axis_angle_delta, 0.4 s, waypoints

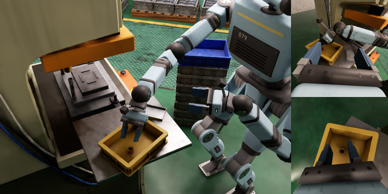R 865 117 1119, 56 48 -67, 66 -76 0, 44. L 620 179 1255, 71 -70 -7, -70 -71 -6, 94. Camera 1164 782 1940, -37 -67 -65, -87 49 0

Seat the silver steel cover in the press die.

right position: -5.6 -6.3 2.0; rotation: 0.86 0.45 -0.24 0.1; gripper: 3.6
left position: 0.0 -0.1 0.0; rotation: 0.84 0.47 0.27 0.1
